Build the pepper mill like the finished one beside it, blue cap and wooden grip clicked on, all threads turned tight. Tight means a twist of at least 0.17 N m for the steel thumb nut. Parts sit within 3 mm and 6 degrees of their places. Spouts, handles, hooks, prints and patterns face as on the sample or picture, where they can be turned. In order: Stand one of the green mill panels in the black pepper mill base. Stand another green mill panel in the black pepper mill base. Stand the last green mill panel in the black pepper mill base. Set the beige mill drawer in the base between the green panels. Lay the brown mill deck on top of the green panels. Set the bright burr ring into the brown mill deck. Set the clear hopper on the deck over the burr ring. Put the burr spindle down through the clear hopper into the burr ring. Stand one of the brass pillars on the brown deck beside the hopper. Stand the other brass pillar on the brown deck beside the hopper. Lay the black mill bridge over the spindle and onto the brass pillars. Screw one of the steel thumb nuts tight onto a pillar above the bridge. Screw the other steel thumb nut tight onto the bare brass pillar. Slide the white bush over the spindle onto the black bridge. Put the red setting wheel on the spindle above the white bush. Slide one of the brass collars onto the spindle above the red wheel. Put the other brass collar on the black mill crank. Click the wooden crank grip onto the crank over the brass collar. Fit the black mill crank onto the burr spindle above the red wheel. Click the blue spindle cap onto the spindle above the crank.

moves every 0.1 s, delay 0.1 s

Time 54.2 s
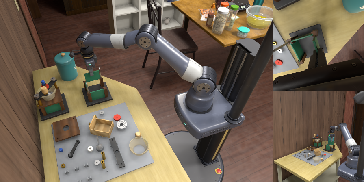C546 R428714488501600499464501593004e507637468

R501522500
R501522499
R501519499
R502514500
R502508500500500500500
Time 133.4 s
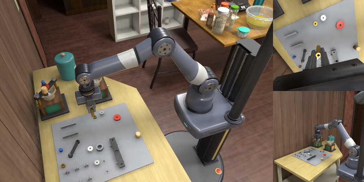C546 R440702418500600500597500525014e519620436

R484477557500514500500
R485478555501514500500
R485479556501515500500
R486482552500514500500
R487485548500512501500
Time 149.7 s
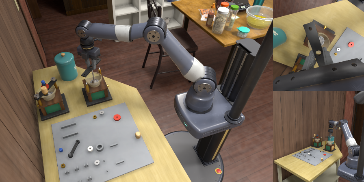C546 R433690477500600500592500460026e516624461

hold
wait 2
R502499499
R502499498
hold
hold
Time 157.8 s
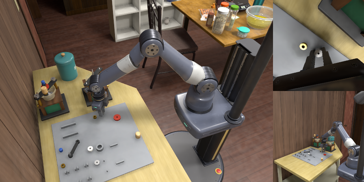C546 R446741438500600500526500597022e511628443

hold
R501489501
R501478501
R500464503500499500500
R500455507500498500500
R500448515500495500500
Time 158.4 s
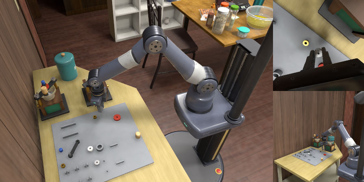C546 R446727439500600500524500597022e516622444

R499448523500493500500
R497451532500490500500
R497457540500487500500
R496465548500484500500
R496473553501483500500
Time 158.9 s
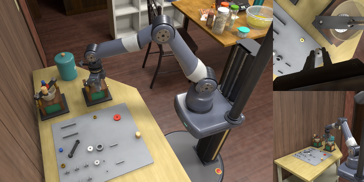C546 R444702460500600499500501600022e523616452

R496479556501482500500
R495482556501482500500
R496486553500483500500
R496489549500484500500
R498495536501487501500
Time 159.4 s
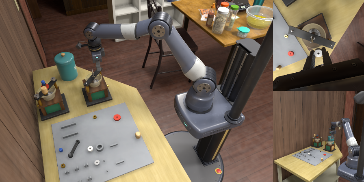C546 R441694486500600499471501596022e521620465

R499499524501492501500
R500500512501496500500
R500500504
hold
R501499499
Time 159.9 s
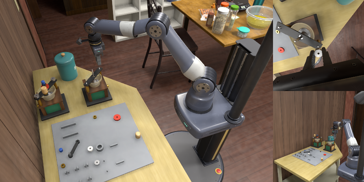C546 R441694493500600500464500593022e520622468

hold
hold
R501499499
hold
R501499499
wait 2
R501506499
R501513499499500500500
R501515500
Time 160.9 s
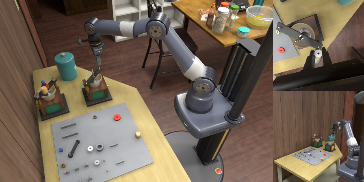C546 R441696492500600500464500593022e519622468

R501512500
R501506500
hold
hold
hold
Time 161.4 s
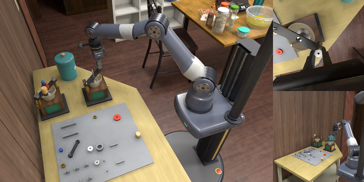C546 R440700492500600499464501593022e519623468

R501500500
R501503500
R501505500
R501505500
R501505500
R502502500500500500500
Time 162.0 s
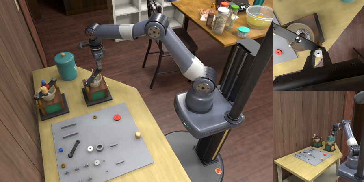C546 R440702492500600499464501593022e518624468

R501499500
hold
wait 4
R502499499500524501500
R502499499500549501500
R502499499500559501500
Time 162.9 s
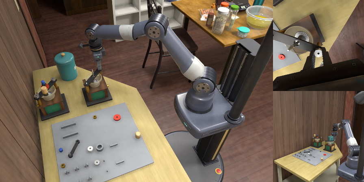C546 R440702492500600500497500600022e519623468

R501499499500560500500
R501499499500559500500
R501499499500560501500
R501499499499560501500
R501499499499559501500
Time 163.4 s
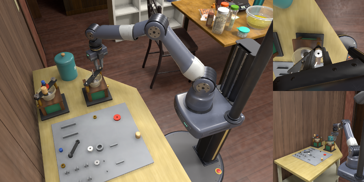C546 R440703492500600500589500546022e519623468

R501499499500558501500
R501499499500558501500
R500499499499560501500
R500499499499560501500
R500499499500559501500
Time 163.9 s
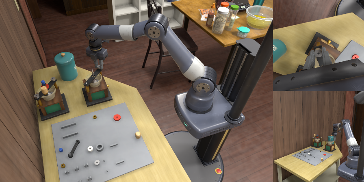C546 R441703492501600500582500443022e518623468

R500499499500559501500
R500499499499560501500
R500499499500556501500
R500499499500534501500
R500499499500513501500
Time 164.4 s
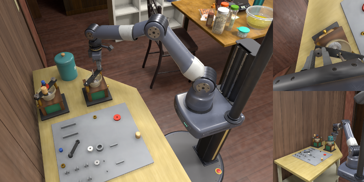C546 R441703492501600500501500400022e518624468

hold
R500499499500500501500
R500499499500500501512
hold
hold
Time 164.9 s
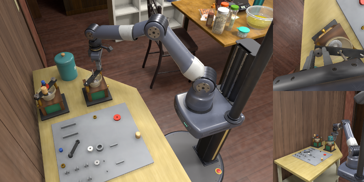C546 R440703492501600500498500400033e518624468

hold
R501499501500496500500
R501499501500476500500
R502500500500455500500
R502500500500446500500
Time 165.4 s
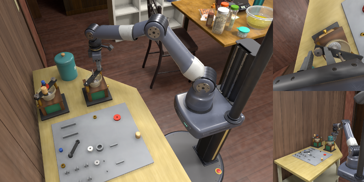C546 R440703492500600500532500405034e518623468

R501499500500444500500
R501499500500443500500
R501499500500443500500
R501499500500443501500
R501499500500443501500
